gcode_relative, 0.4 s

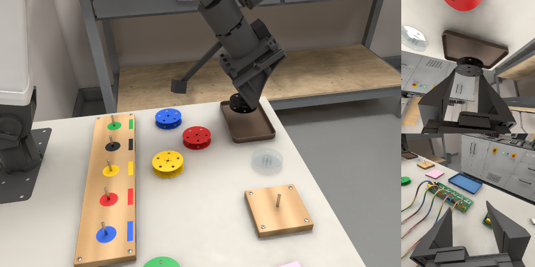R 281 -351 118, 81 48 -35, 58 -77 29, 75. L 488 336 65, 54 2 -84, -6 100 -1, 52. Camera 323 -210 413, 10 78 -61, 99 -16 -3

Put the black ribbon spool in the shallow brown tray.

T2 G91 G1 X0.5 Y3.4 Z-7.6 A-0.2 B-0.2 C0.8 S49.3
